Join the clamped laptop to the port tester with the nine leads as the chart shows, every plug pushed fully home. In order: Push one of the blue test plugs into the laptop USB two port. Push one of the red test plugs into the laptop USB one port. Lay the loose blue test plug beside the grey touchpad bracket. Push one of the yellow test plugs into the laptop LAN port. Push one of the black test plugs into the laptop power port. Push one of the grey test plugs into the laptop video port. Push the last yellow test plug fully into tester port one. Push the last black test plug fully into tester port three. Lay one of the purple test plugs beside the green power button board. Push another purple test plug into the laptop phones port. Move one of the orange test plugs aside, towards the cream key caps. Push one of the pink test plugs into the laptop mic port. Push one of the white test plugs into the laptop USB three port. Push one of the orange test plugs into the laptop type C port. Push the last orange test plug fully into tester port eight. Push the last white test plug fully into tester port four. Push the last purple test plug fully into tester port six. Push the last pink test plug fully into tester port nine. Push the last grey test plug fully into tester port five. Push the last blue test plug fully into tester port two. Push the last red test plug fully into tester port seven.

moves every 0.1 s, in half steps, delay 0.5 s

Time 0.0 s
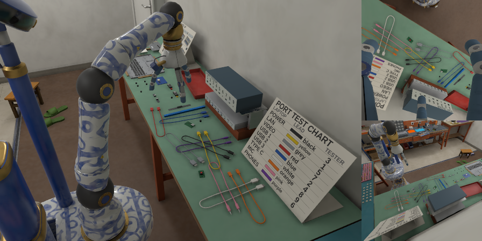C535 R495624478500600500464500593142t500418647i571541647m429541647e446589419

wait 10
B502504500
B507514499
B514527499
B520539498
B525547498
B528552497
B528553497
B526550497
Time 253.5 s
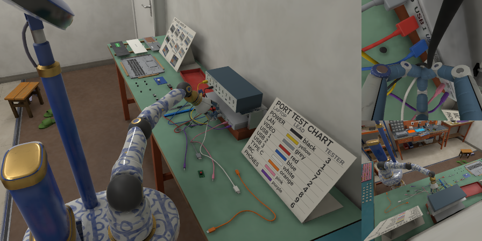C535 R543713565564574520567459438000t500493634i504504632m491506634e457674485

Rt500511491i489492489m515490487
Rt500501496i499498496m505496494
Rt500495498i506502500m498500498
Rt500494499i508503501m497501499
Rt500494500i506503502m496501500
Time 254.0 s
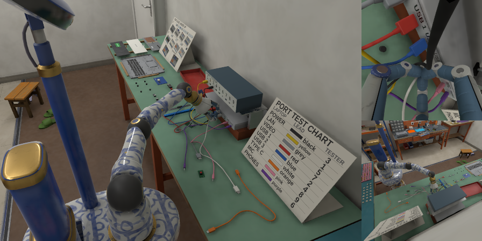C535 R543714564565574520567459438000t500493634i504504632m491506634e457674485

hold
Rt500497500
R500498500
R497490500
R494478498t500496501i503501500m498501500
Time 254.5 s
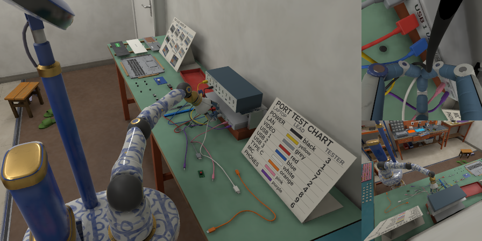C535 R543714564564574520567459438002t500490632i506504631m491506632e457674485

R488464496
R485454496t500498501i502501500
R482454496t500501500
R485462496t500502500
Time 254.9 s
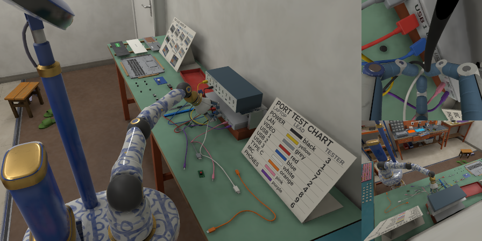C535 R543713564564574520567459438011t500485632i511507633m488507633e457674485

R490476497
hold
hold
hold
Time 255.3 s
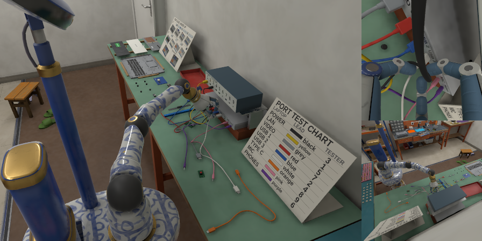C535 R541707564564574520567459438016t500482633i513507633m487508633e454671485

hold
hold
R499500502
hold
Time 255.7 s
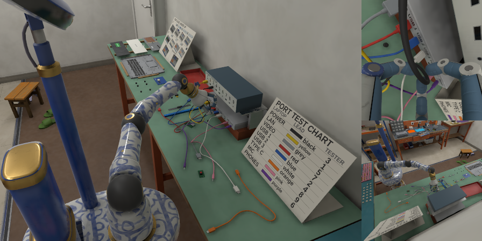C535 R539702563564574520567459438015t500484633i513508633m486508633e452668485

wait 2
R498496486
R498492470e466508499
R496484456502498501500
R498480448502496501500
R500472442501490506500
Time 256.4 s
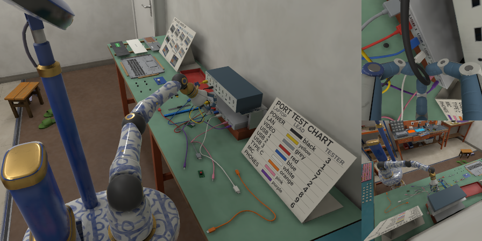C535 R538702564565574520567459438015t500484633i513508633m486508633e452668485

R503466441501486508500
R503462444503480512500
R503462451503478512500e487442490
R502466461501482511500e496456492
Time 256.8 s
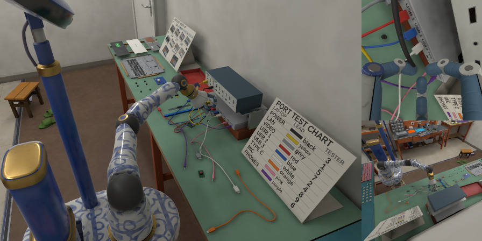C535 R538700557564574522568460438015t500484633i513508633m486508633e446669484

R504476472501488508500
R502486484499494504500
R502496494499498502500
R500500500
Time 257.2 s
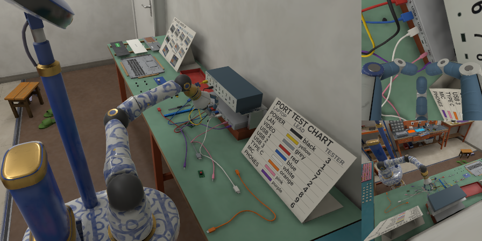C535 R538693545556577531577466446015t500484633i513508633m486508633e437660482

hold
R498498496
R493492477500498500500
R486482453500496500500
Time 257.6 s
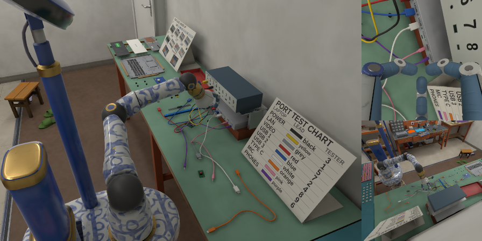C535 R538689541549579535583470453015t500484633i513508633m486508633e436653481

R479474426499494502500
R477472406499492502500e455462473
R484476391499486502500e461460472
R491484384499480502500e477456474
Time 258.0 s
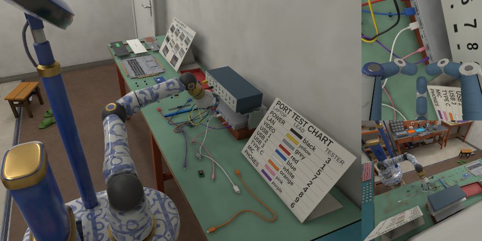C535 R538689540549579535583470453015t500484633i513508633m486508633e436653480

R504494381499476502500e500448480
R515504383496472502500e525444487
R529514385496468502500e555442495
R539524388496464502500e586444501
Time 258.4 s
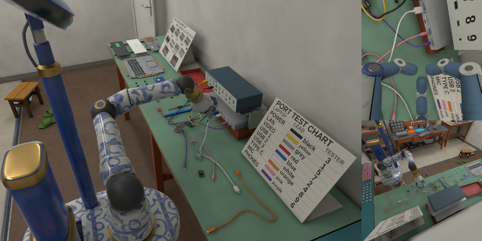C535 R533684524547579538585470458015t500484633i513508633m486508633e428646476

R548532393496460502500e616448504
R553538399496456502500e643456502
R563544407496450502500e665470497
R567550418496446502500e674490489
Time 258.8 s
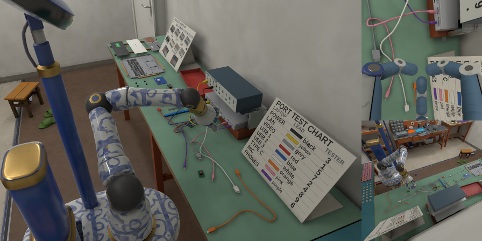C535 R534684500538580546592470475015t500484633i513508633m486508633e427636472

R570554433496444502500e672514482
R572558447496442499500e659534475
R572562457496444499500e643550472
R565562465496450499500e621558472
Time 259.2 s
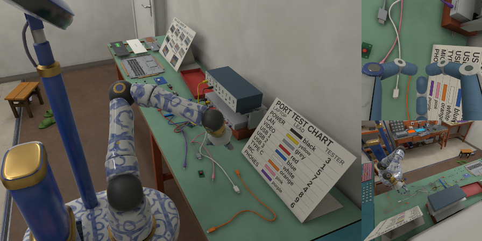C535 R541690481525581553596471499015t500484633i513508633m486508633e449625472

R545556482498464499500e580552482
R525550497498478499500
R509530505498490499500
hold
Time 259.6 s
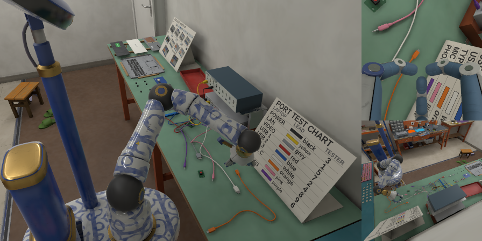C535 R556703466499583556586472543015t500484633i513508633m486508633e484627468

hold
hold
R490512515501498498500
R480528532501492498500
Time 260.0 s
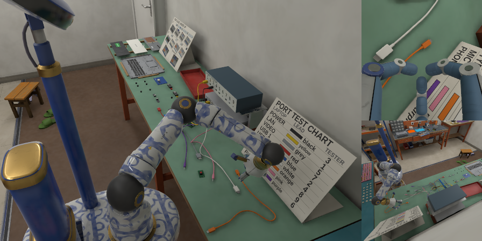C535 R564714463485584552573474563015t500484633i513508633m486508633e503638464

R472548549500490500500
R471556551500490500500e479532527
R479554540501492498500
R490542523
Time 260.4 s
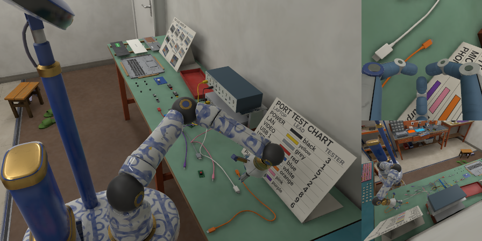C535 R564715463486584552573473563015t500484633i513508633m486508633e503639464

R497524508500500500500
hold
hold
hold
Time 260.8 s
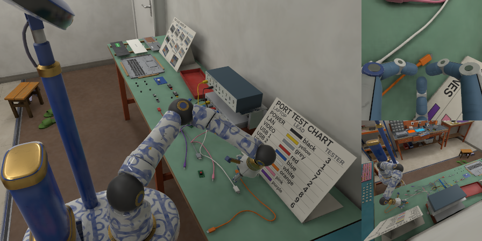C535 R559725472482584552568473568015t500484633i513508633m486508633e500642468

hold
Rt500504501i496497500m504497500
hold
Rt500505500i496498500m504497500
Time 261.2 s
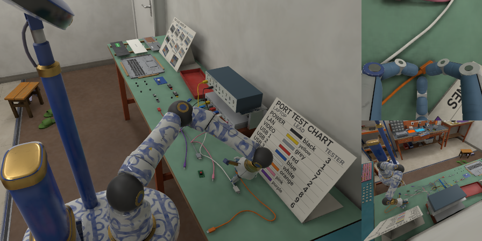C535 R558728474482584551568473568015t500485632i513508633m486508633e499645469

R500504503t500505500i495498500m505497500
Rt500505500i495498500
Rt500505500i495497500m504497500
Rt500504497i496497497m505497496
Rt500512490i485491487m516490486
Rt500519484i477487477m524486476
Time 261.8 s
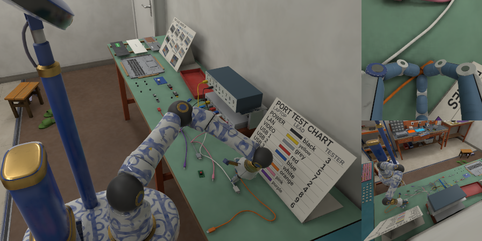C535 R558729474482584551568473568007t500488633i510505633m490506633e499645470

Rt500520482i477487476m525485472
Rt500520483i478487477
hold
R499498502
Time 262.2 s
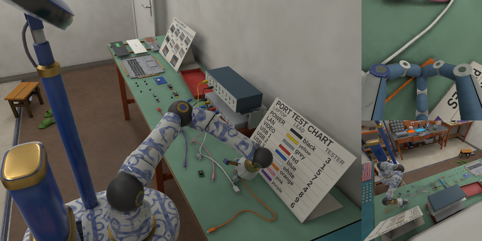C535 R558729474482584551568473568003t500491634i508505634m491505634e499645470

R499494502
R500486500t500518484i479488479m523485475
R500478500t500515488i483490485m520487481
R500476500m519487481
R500476500
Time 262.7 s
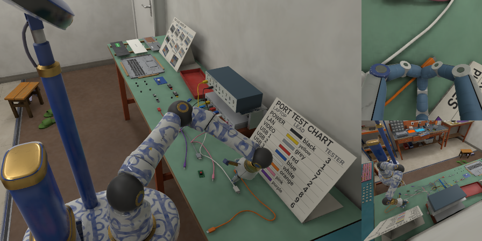C535 R558729474483584552568472568000t500492633i505503631m492506634e499645470

R501480498e494494501
hold
hold
hold
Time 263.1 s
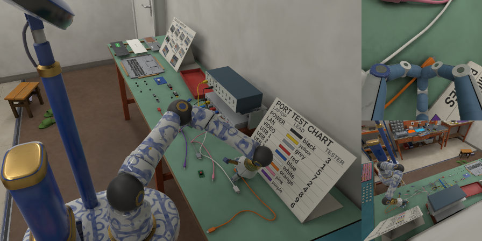C535 R558726474482584552568472568000t500492633i505503631m492506634e499644469

R499478492500506500500
R501452483500512500500
R501424473500518500500e480454490
R500408467500520500500e477448487
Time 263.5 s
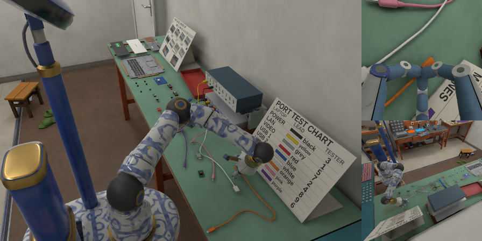C535 R558723474482584551568473568000t500492633i505503631m492506634e498642469

R500398464500524500500t500516487i482489484m520487480e472444483
R501396466502526501500t500518485i480488481m522486477e472442481
R501396470502526501500t500519483i478487477m524485473e470446479
R501392470502524501500t500520482i477487476m525484472e469448478
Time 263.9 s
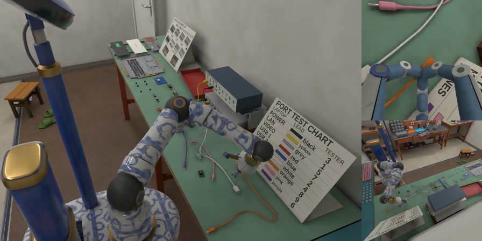C535 R558718473485584552571472565000t500492633i505503631m492506634e496639468

R499392472502524501500e467446474
R498392476503526502500e461432459
R498392480504528501500
R495392484503528500500t500519483i479487478m524485474
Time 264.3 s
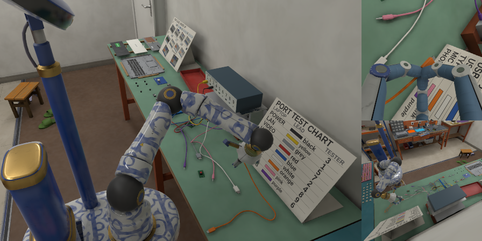C535 R559698466494584555581472552000t500492634i505503632m492506634e491627465

R489400501503532500500t500516487i482489483m521487479e445476493
R483412525503536500500t500518485i480488480m523486476e436494511
R475432552503538500500t500519483i478487477m524485473e427512529
R471452573503538500500t500520482i477487476m525484472e421526540
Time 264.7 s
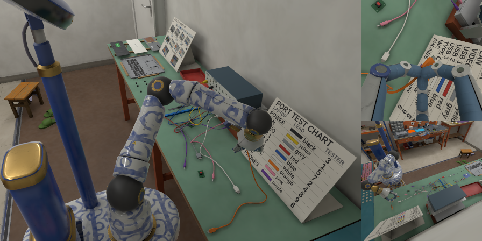C535 R559675460504583556589472536000t500492634i505503632m493506634e483615459

R467476591502536501500e417544547
R464492601502536501500e419556548
R462504607501534498500e423564547
R463514606501534498500e427568542
